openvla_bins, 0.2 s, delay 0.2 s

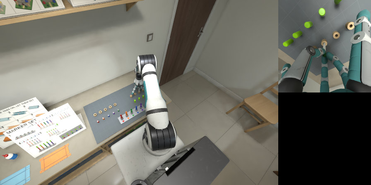R -1 -53 1166, 0 60 80, -55 -67 50, 5, tips 0 -11 145, 106 -34 136, 6 8 145, -7 9 146, -107 -35 133. Base. Camera 1000, 0 -60 -80

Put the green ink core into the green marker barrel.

127 121 109 128 128 128 6 128 137 121 125 129 130 123 121 122 133 121 122 131 129 129 128 128 128
